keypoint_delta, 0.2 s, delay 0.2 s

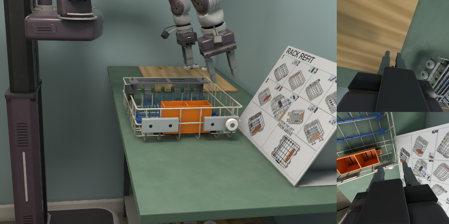R 171 269 1200, 29 94 15, 93 -31 17, 52. L 99 337 1729, 20 98 5, 27 -1 -96, 20. Base. Camera 459, 1 31 95, 100 -4 0

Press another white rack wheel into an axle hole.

R462497599471492540475503537 L506500623502501506497500505 B500500500
